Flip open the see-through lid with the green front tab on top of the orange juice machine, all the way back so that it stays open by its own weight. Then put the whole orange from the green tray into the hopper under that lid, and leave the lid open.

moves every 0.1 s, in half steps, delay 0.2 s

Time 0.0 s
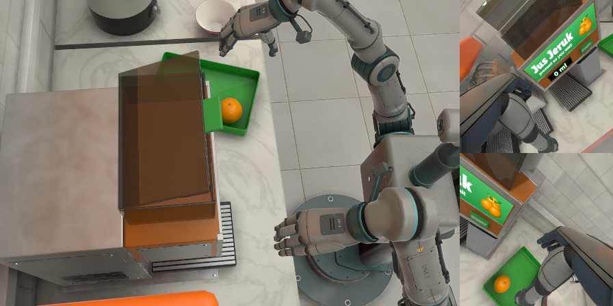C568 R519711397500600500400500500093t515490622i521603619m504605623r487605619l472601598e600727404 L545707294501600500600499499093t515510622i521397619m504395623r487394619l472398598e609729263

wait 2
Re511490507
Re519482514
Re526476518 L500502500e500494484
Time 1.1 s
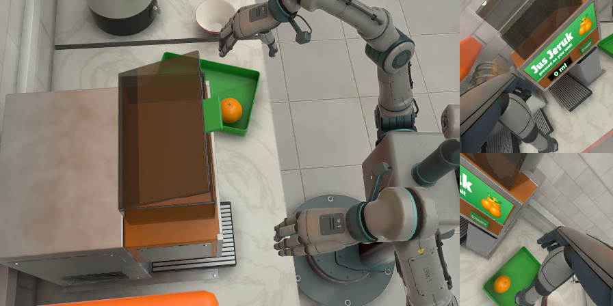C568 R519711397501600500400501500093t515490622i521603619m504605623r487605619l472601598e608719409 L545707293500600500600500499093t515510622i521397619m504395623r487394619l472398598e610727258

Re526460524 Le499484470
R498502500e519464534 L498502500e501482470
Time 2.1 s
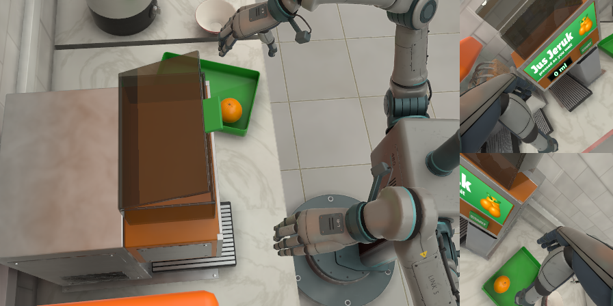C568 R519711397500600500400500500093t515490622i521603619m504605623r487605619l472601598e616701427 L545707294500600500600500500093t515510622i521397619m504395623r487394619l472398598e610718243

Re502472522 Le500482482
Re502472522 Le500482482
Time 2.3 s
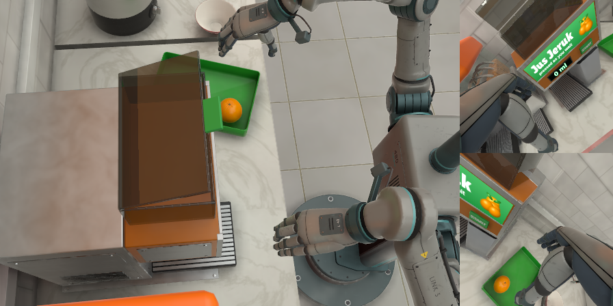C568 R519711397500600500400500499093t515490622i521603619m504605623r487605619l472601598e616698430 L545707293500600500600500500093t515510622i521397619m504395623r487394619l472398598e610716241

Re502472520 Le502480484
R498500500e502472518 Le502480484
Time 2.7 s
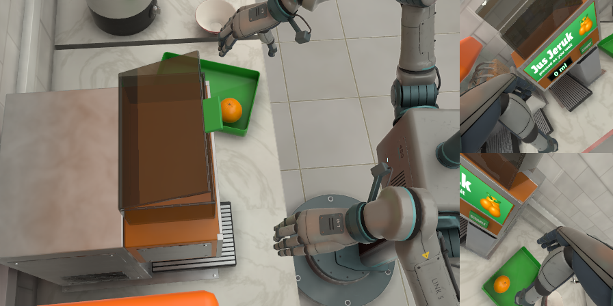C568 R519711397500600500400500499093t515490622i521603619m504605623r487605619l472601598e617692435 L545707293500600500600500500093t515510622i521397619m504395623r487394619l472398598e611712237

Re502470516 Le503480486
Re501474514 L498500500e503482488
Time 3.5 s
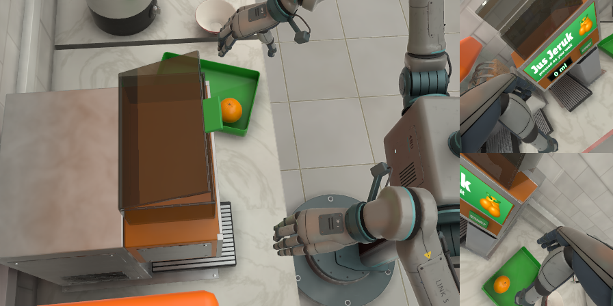C568 R519711397500600500400500499093t515490622i521603619m504605623r487605619l472601598e618682440 L545707294500600500600500500093t515510622i521397619m504395623r487394619l472398598e612705232

hold
hold
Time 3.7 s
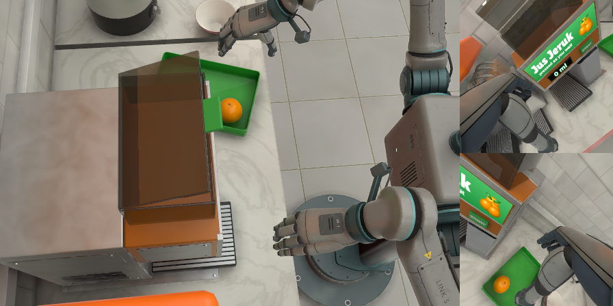C568 R519711397500600500400500499093t515490622i521603619m504605623r487605619l472601598e618681441 L545707293500600500600500500093t515510622i521397619m504395623r487394619l472398598e612705232

L495492513501502506500
L490486525501502512500
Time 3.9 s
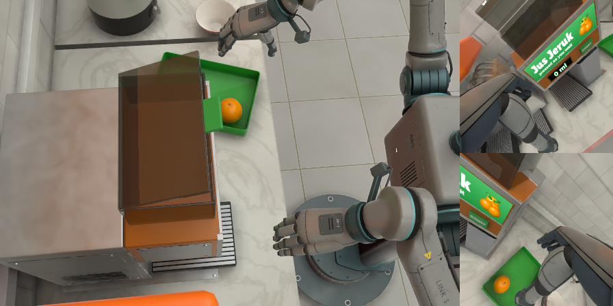C568 R519711397500600500400500500093t515490622i521603619m504605623r487605619l472601598e618681441 L545707293500600500600500500093t515510622i521397619m504395623r487394619l472398598e612705232

L484480542502504520500
L479476552501504526500
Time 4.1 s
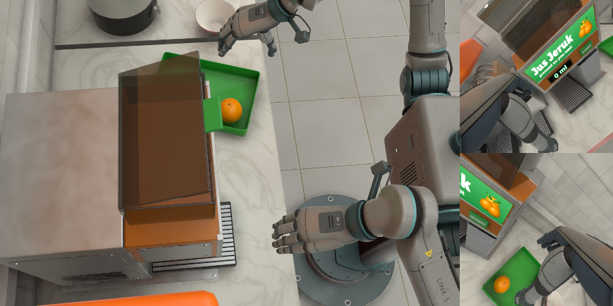C568 R519711397500600500400500499093t515490622i521603619m504605623r487605619l472601598e618681441 L544706295497600500600503499093t515510622i521397619m504395623r487394619l472398598e611705232

L474470561501504532500
L472468565503506534500
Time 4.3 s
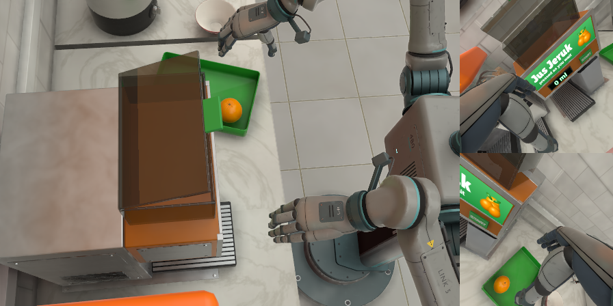C568 R519711397500600500400500499093t515490622i521603619m504605623r487605619l472601598e618681441 L542703300489599501599511497093t515510622i521397619m504395623r487394619l472398598e610703233

L470470567504506536500e474486519
L470470565504506536500e472486521
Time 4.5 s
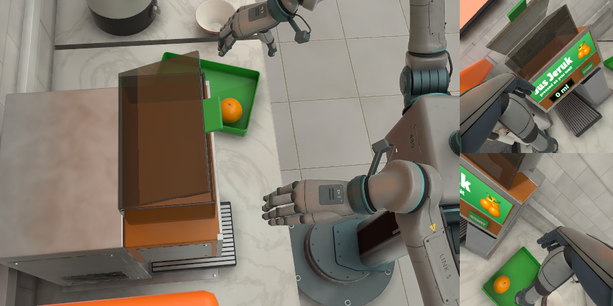C568 R519711397500600500400500500093t515490622i521603619m504605623r487605619l472601598e618681441 L540701305480598501598520496093t515510622i521397619m504395623r487394619l472398598e609701235

L470468567504506536500e474486523
L472470565502506536500e474486527
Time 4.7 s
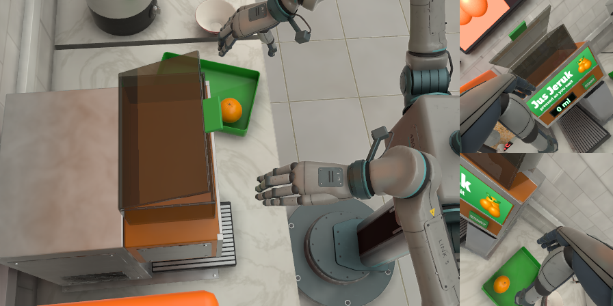C568 R519711397500600500400500499093t515490622i521603619m504605623r487605619l472601598e618681441 L535696314465594503593535494093t515510622i521397619m504395623r487394619l472398598e606699237

L474474561503504532500
L477476551503504528500
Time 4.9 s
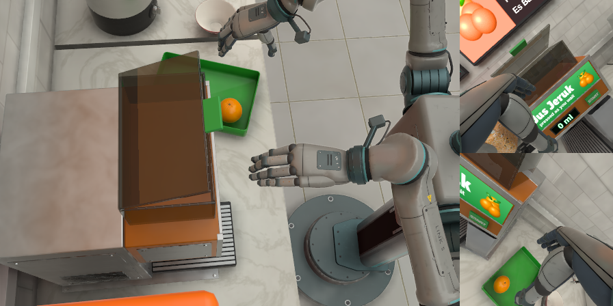C568 R519711397500600500400500499093t515490622i521603619m504605623r487605619l472601598e618681441 L531693322453588505588547492093t515510622i521397619m504395623r487394619l472398598e603698240

L483482536502504522500
L490490523501502514500
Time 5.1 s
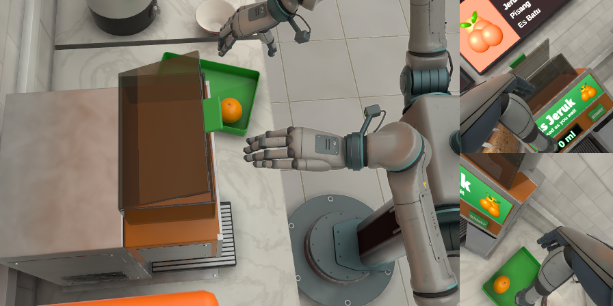C568 R519711397500600500400500499093t515490622i521603619m504605623r487605619l472601598e618681441 L529690327445584506583555492093t515510622i521397619m504395623r487394619l472398598e600696243

L495494513
L498498504
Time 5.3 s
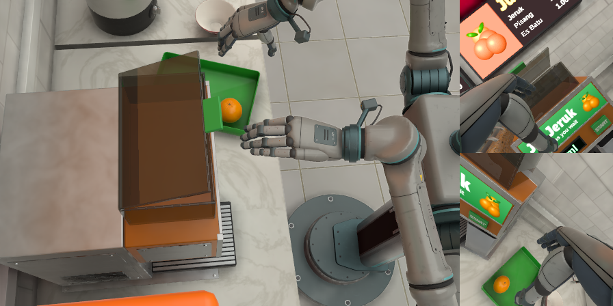C568 R519711397500600500400500499093t515490622i521603619m504605623r487605619l472601598e618681441 L527688332438578507577563491093t515510622i521397619m504395623r487394619l472398598e599695245

L500500500500500502500
hold
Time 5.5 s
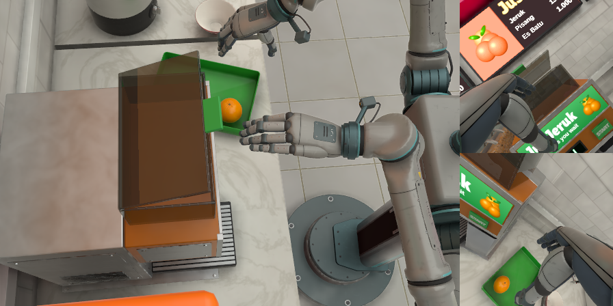C568 R519711397500600500400500499093t515490622i521603619m504605623r487605619l472601598e618681441 L526687333437577507576564491093t515510622i521397619m504395623r487394619l472398598e598694246

hold
hold
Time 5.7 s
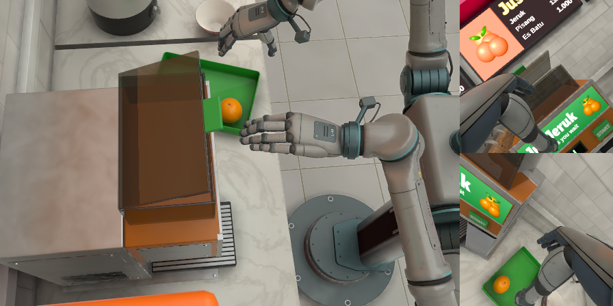C568 R519711397500600500400500499093t515490622i521603619m504605623r487605619l472601598e618681441 L526687333436577507576564491093t515510622i521397619m504395623r487394619l472398598e598694246

Lt517490503i501493497m500497499
Lt545465498i502481490m500488497r499493497l499498499
Lt559435482i504473483m500471488r498480489l496494496
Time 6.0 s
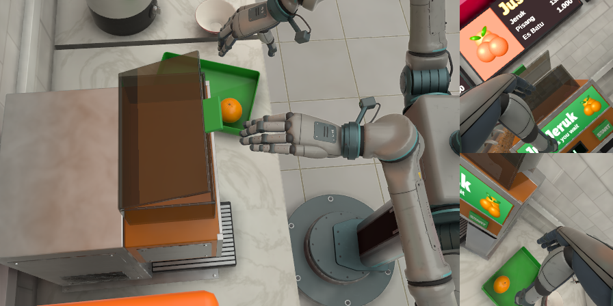C568 R519711397500600500400500499093t515490622i521603619m504605623r487605619l472601598e618681441 L526687333436576508576564491093t515510622i521397619m504395623r487394619l472398598e598694246

Lt542415461i505471477m500463480r496471480l492488490
Lt504417453i504480482m501469479r496472478l491486488
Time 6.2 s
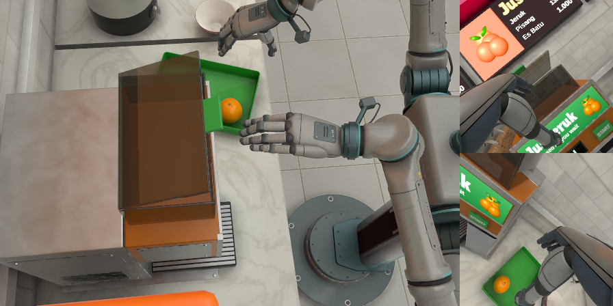C568 R519711397500600500400500499093t515490622i521603619m504605623r487605619l472601598e618681441 L526687333436576508576564491093t523506624i522393618m504394622r487394619l472398598e598694246

Lt483445467l492487486
Lt480472484m500492492
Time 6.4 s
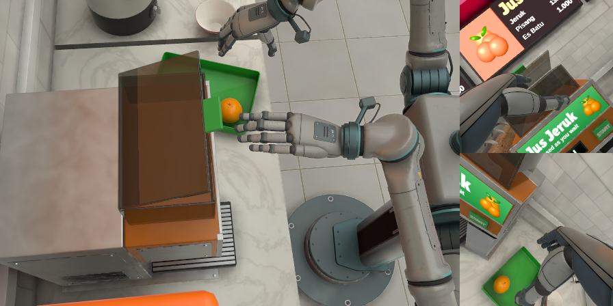C568 R519711397500600500400500499093t515490622i521603619m504605623r487605619l472601598e618681441 L526687333436576507576564491078t568468616i524375607m504376617r486382614l470395596e598694246

Lt489491495i500499498r499497496
L496500500t493496499r499498497
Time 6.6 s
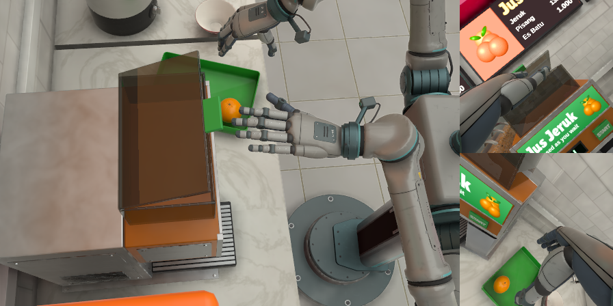C568 R519711397500600500400500499093t515490622i521603619m504605623r487605619l472601598e618681441 L526687333436576508576564491034t570407579i527361594m505354601r483362597l462384586e598694246

L482502498t496498499r500499498
L466502497500500502500t496497498m500499499
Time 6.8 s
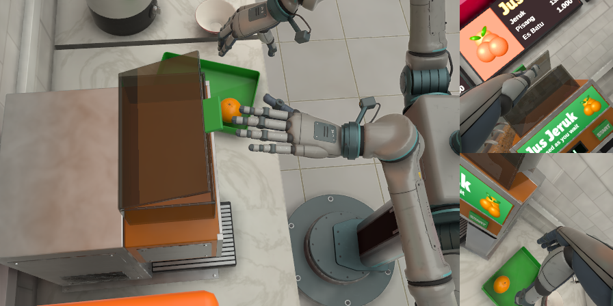C568 R519711397500600500400500499093t515490622i521603619m504605623r487605619l472601598e618681441 L526687333436576508576564491028t560398575i527360593m504351598r483360594l460380581e598694246

L457494496t499500500e480510506
L455484496500500504500
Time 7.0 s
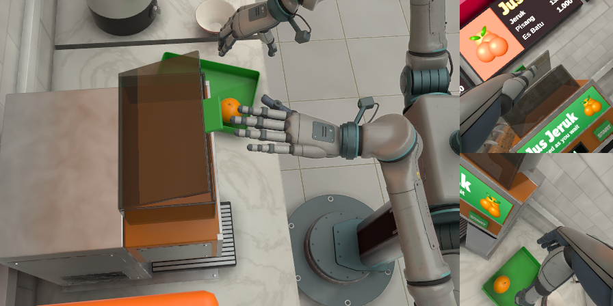C568 R519711397500600500400500499093t515490622i521603619m504605623r487605619l472601598e618681441 L525687333436576508576564491027t558397575i527360592m504350597r482358593l460380581e598694246

L461468496t500501501
L466452497500500504500
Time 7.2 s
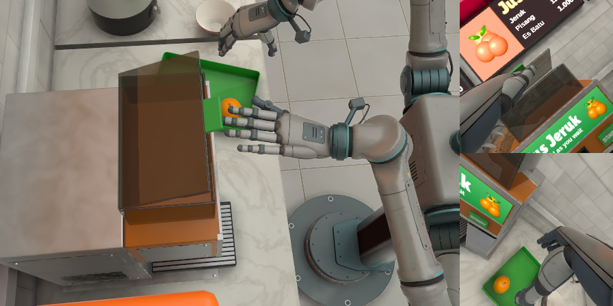C568 R519711397500600500400500499093t515490622i521603619m504605623r487605619l472601598e618681441 L521687332435576507575565491026t556396574i527360592m504350597r483359592l460380581e596695247

L457438496503500508500
L443436496503500510500m500498498
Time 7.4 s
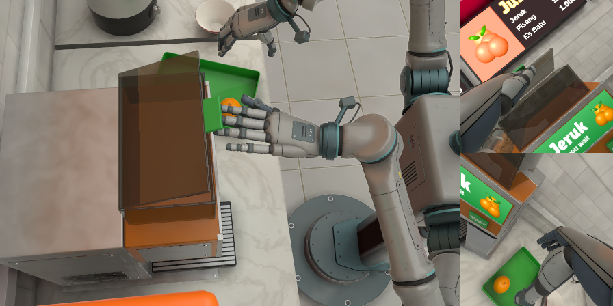C568 R519711397500600500400500499093t515490622i521603619m504605623r487605619l472601598e618681441 L515684332435575508575566491026t556396574i527360592m504350597r483359592l460380581e594695248

L427444495501500510500m500498497e473498531
L417450494501500512500e467502535
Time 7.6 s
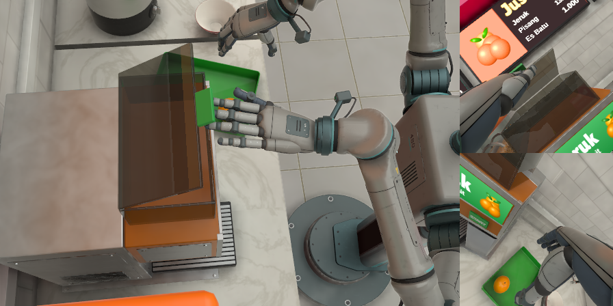C568 R519711397500600500400500499093t515490622i521603619m504605623r487605619l472601598e618681441 L511677332433574508573567491026t556396574i527360592m504351598r483359592l460380581e593694251

L411460495501500512500m500500499e467504535
L409468493501500512500m500500499e468504539
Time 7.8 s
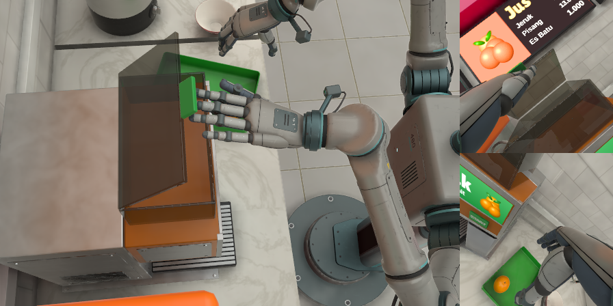C568 R519710397500600500400500500093t515490622i521603619m504605623r487605619l472601598e618681441 L506672331431572508572569492026t556396574i527360592m505350597r483359592l460380581e590693254

L407478493501500512500m500499499e468508539
L405488493503500512500m500501501e466510542
